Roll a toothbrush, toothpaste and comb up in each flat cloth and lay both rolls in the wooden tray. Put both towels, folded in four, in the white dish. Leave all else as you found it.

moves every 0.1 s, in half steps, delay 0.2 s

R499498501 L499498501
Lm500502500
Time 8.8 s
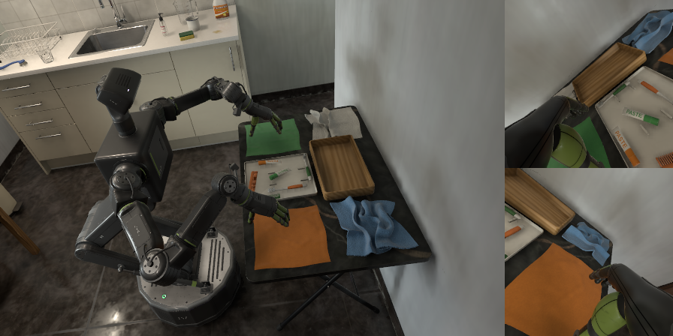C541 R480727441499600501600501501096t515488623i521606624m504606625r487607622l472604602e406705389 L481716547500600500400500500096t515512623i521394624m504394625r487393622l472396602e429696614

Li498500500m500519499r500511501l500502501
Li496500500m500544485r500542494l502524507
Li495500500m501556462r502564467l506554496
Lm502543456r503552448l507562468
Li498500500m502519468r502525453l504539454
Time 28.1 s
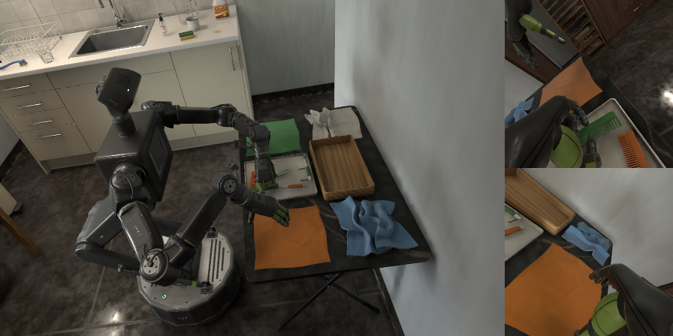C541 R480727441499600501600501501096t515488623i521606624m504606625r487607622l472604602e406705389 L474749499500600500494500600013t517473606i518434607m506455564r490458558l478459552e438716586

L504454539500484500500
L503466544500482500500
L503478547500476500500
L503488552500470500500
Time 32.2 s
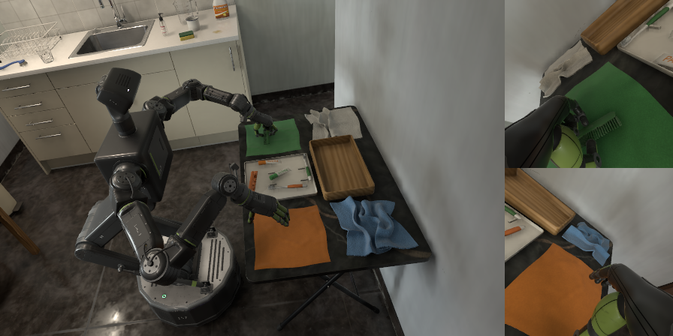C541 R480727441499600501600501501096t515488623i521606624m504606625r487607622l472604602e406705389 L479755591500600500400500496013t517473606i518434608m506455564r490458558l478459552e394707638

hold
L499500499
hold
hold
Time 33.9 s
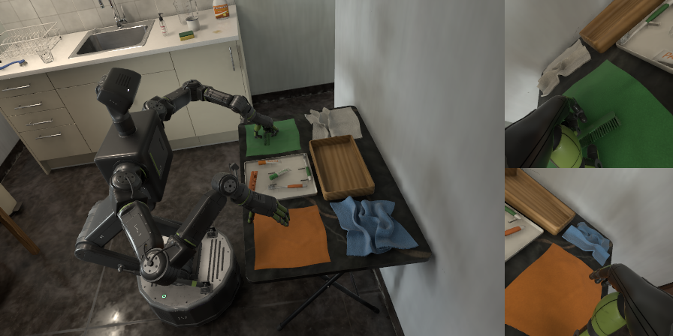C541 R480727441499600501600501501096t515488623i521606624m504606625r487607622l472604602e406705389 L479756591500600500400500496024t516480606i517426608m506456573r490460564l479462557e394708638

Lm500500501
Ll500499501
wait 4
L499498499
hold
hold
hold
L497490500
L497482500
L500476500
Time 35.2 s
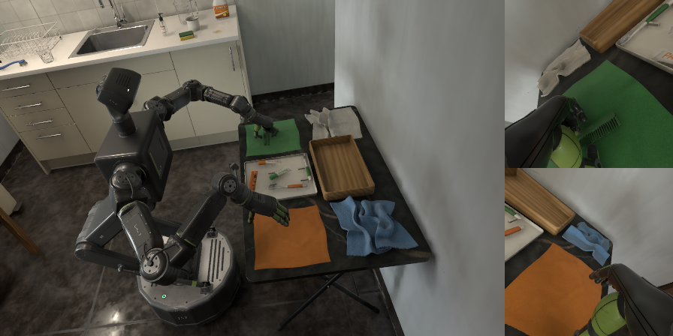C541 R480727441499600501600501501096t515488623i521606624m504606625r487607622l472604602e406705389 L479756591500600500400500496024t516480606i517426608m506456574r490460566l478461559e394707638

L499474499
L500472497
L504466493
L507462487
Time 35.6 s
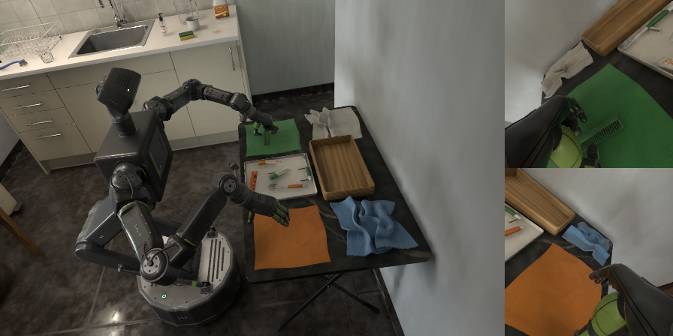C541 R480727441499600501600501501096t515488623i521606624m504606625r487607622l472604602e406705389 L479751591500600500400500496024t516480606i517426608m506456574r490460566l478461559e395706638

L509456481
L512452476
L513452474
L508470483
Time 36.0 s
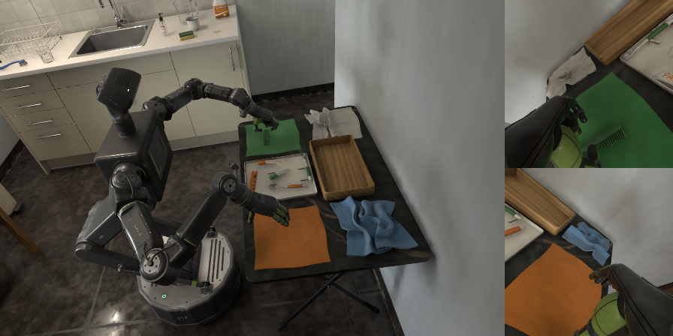C541 R480727441499600500600501501096t515488623i521606624m504606625r487607622l472604602e406705389 L481743587500600500400500496024t516480606i517426608m506456574r490460566l478461559e400705636

L501488496
hold
L497498500
hold
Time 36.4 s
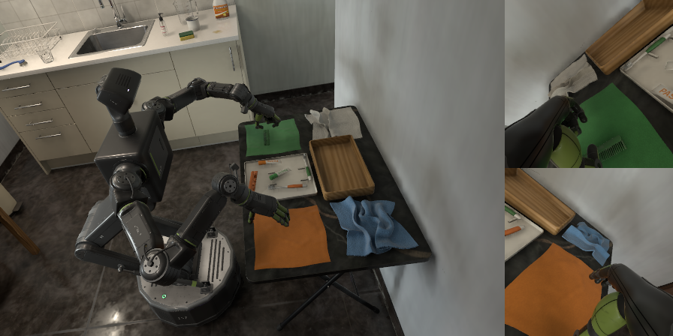C541 R480727441499600501600501501096t515488623i521606624m504606625r487607622l472604602e406705389 L483738585500600500400500496024t516480606i517426608m506456574r490460566l478461559e402705635

Lt501501504i499497506m500500504
Lt502510513i501487515m499496522
Lt500521517i503476516m499474543
Lt498528512i506475510m500448545
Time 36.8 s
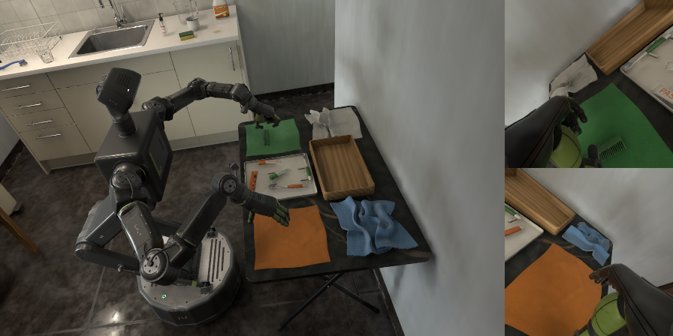C541 R480727441499600501600501501096t515488623i521606624m504606625r487607622l472604602e406705389 L483738584500600500400500496028t517482611i516422615m506457581r490460566l478461559e403705635

Lt499523504i506483502m501447528
Lt499512500
Lt499505499i502497499m501481500
hold
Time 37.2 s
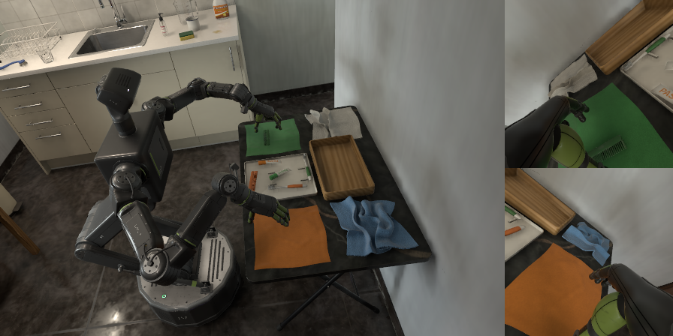C541 R480727441499600501600501501096t515488623i521606624m504606625r487607622l472604602e406705389 L483738584500600500400500496096t516511623i523396625m506403626r490460566l478461559e403705635

hold
hold
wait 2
L508490480500498497500t500483501i500516501m500512500
L517482461500498494500
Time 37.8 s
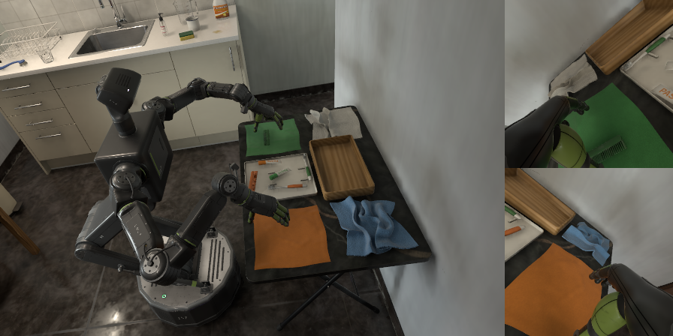C541 R480727441499600501600501501096t515488623i521606624m504606625r487607622l472604602e406705389 L483738584500600500400500496096t515512623i523394624m506394625r490460566l478461559e403705635

L521480454500500494500t500485501i500514501m500512500
L523480455501500496500t500488500i500512500m500512500
L521482457503498494500t500485500i500512500m500512500e539498473
L520486458501498493500t500486500i500511500m500512500
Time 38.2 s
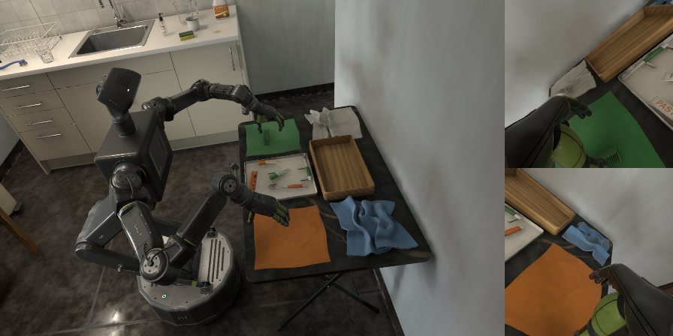C541 R480727441499600501600501501096t515488623i521606624m504606625r487607622l472604602e406705389 L487735577503600499400503496072t515495624i523411625m506406625r490460566l478461559e411707629

L520486458500500494500t500489500i500512500m500512500
L520488461500500494500t500491500i500512500m500512500
L522490463500500494500t500491500i500512500m500512500
L520492464500500494500t500492500i500505500m500512500
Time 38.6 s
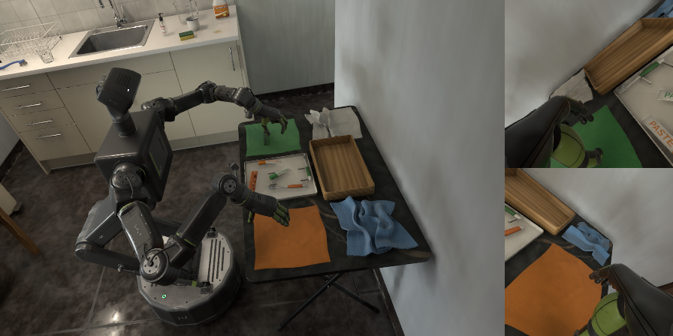C541 R480727441499600501600501501096t515488623i521606624m504606625r487607622l472604602e406705389 L492732567507600500400507495041t515480624i523426626m506422625r490460566l478461559e418707623

L519492465500498494500t500497500i500504500m500505500
L520494467501498493500t500501500i500501500m500501500
L520494467501500493500t500495499i500505499m500502499r500500499
L520496470500500494500t500500499i500501500m500501500r501500500
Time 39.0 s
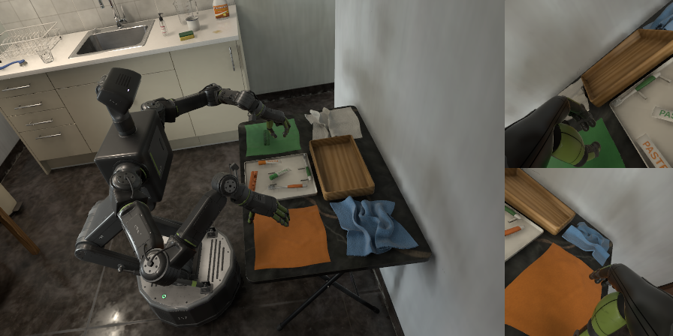C541 R480727441499600501600501501096t515488623i521606624m504606625r487607622l472604602e406705389 L497731559511599500401511494023t515472625i523435626m506434625r490460566l478461559e424707617

L520498473500500494500t500494499i500503499m500504499r500500499
L520500473t501490498i500504499m500505499r500500497l501500498
L520502473500500494500t501488497i499505498m500506498
L520504475t500503501i500497501m500499501r500500501l500500501
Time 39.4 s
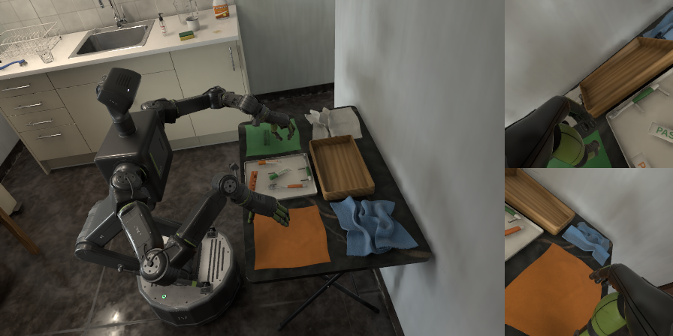C541 R480727441499600501600501501096t515488623i521606624m504606625r487607622l472604602e406705389 L502730553515599501401515494018t515469624i523438625m506436625r490460565l479461559e429708611

L519504477501500496500t499508502l500500502
L519504477500500494500e515496478
L520508475r500500501e512498481
L521510478498500496500e513506474
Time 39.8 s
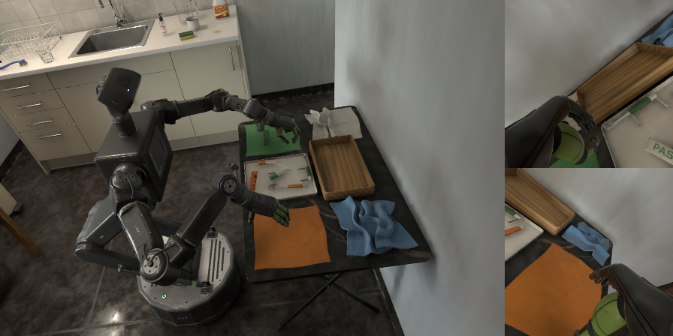C541 R480727441499600501600501501096t515488623i521606624m504606625r487607622l472604602e406705389 L507732547518598501402518494017t515468624i523436625m506436625r490460565l479461559e432708606

L519510480500500494500e511508477
L521512481
L521514481501500496500
L521514484500500494500
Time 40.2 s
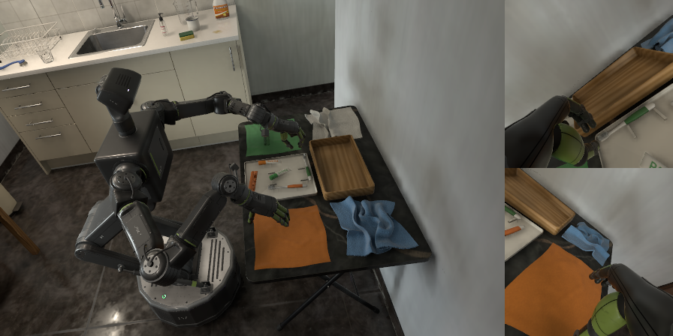C541 R480727441499600501600501501096t515488623i521606624m504606625r487607622l472604602e406705389 L512734542520598501402520494020t515470624i523436626m506436626r490460566l479461560e434710601

L519516485500500494500
L518516487
L510510493500500497500
L501502499
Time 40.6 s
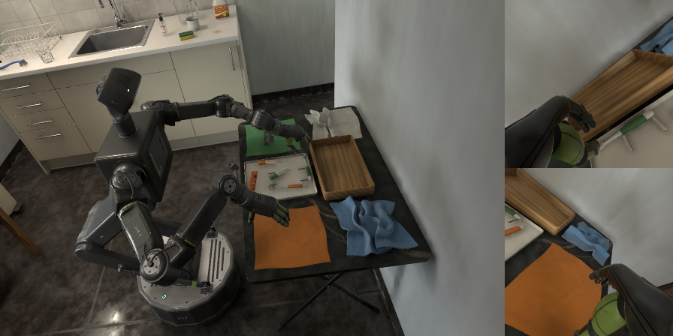C541 R480727441499600501600501501096t515488623i521606624m504606625r487607622l472604602e406705389 L517738538523597501403523494020t515470624i523436626m506436626r490460566l479461560e436711596

hold
hold
L499498501
L499500504
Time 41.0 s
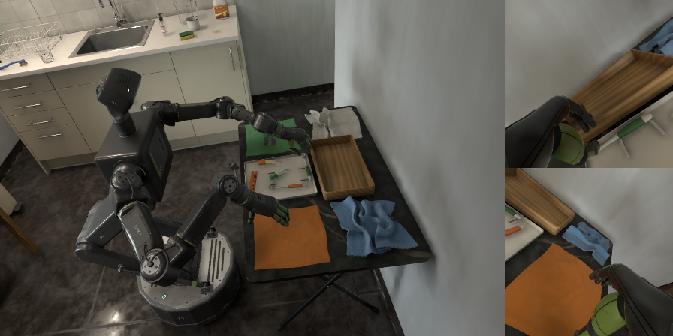C541 R480727441499600501600501501096t515488623i521606624m504606625r487607622l472604602e406705389 L518739537524597501403524494020t515470624i523436626m506436626r490460566l479461560e436712596

L498508514
L498516526500500503500
L499520530
L498518528500500503500
L498516523499500504500
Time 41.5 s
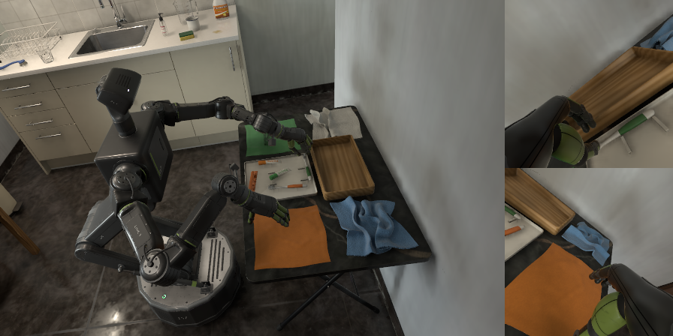C541 R480727441499600501600501501096t515488623i521606624m504606625r487607622l472604602e406705389 L518742540523597501403523494020t515470624i523436626m506436626r490460566l479461560e434713599

L499514516
L499514510
L497512506
L499510504
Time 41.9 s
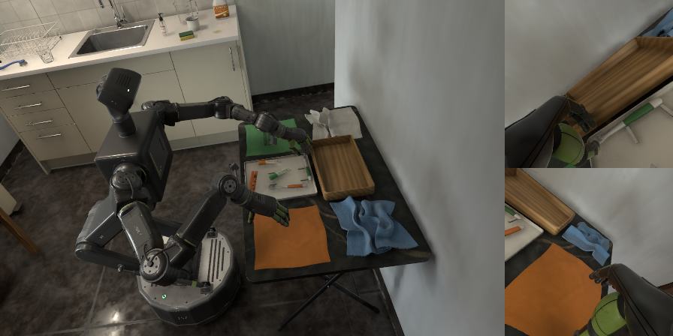C541 R480727441499600501600501501096t515488623i521606624m504606625r487607622l472604602e406705389 L518746544521598501402521494020t515470624i523436626m506436626r490460566l479461560e433715601

L497510503
L499510501
L499508501
L499506501
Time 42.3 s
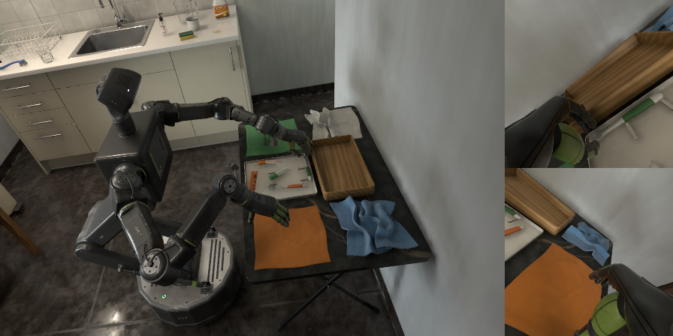C541 R480727441499600501600501501096t515488623i521606624m504606625r487607622l472604602e406705389 L518749545521598501402521494020t515470624i523436626m506436626r490460566l479461560e432716601

L499504501
hold
L499500501
hold
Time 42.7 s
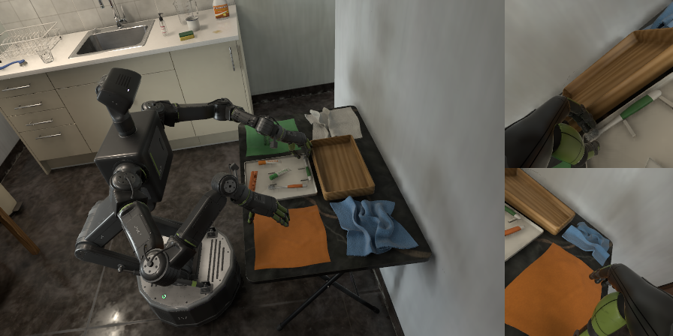C541 R480727441499600501600501501096t515488623i521606624m504606625r487607622l472604602e406705389 L518750545521598501402521494019t515470624i523436626m506436625r490460566l479461560e432717601

hold
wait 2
L499498504m500499500
hold
hold
